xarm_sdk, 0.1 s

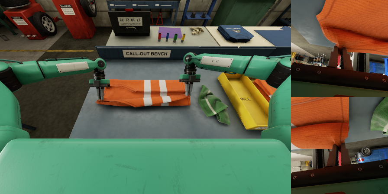R 487 -272 894, -72 0 -69, 0 -100 0, 8. L 465 287 873, -73 0 -68, 0 -100 0, 8. Base. Head 0 56. Camera 127 0 1396, 56 0 -83, 0 -100 0
right.set_servo_cartesian([486.7, -271.7, 893.9, -179.7, 46.3, 0.3])
right.set_gripper_position(60)
left.set_servo_cartesian([465.5, 286.7, 873.1, -179.9, 46.9, -0.1])
left.set_gripper_position(64)
base.move(0.0, 0.0, 0.0)
head.move(0.1, 56.0)

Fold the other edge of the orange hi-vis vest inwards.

right.set_servo_cartesian([475.5, -272.0, 901.7, -179.7, 44.6, 0.2])
right.set_gripper_position(50)
left.set_servo_cartesian([457.9, 286.3, 879.1, -180.0, 45.0, -0.3])
left.set_gripper_position(50)
